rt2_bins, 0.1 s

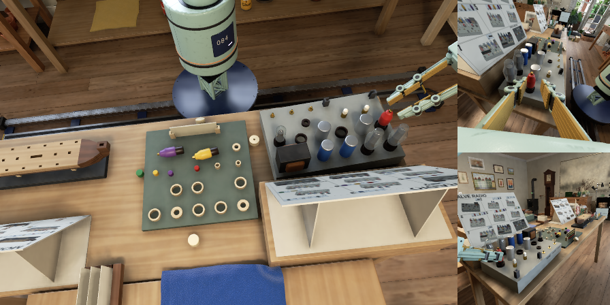R 870 40 137, -34 -77 -53, -91 41 0, 41. Base. Camera 963 -644 880, -39 27 -88, 68 73 -8

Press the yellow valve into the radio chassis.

0 119 134 140 128 128 128 196 128 128 128
